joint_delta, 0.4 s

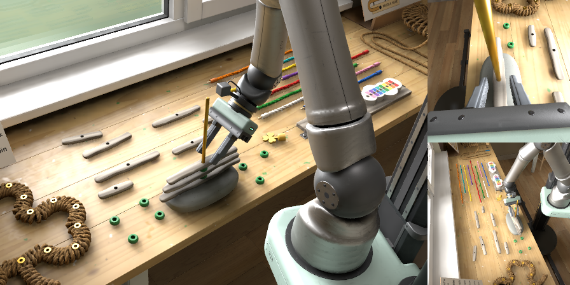R joints 71 31 -19 132 60 60 16, 192 -310 872, 62 28 -73, 41 -91 0, 37. Torso joints 503. Base. Camera 449 481 1617, -24 -72 -65, -96 26 7

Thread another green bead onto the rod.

R555502452443419572504495 B500500500
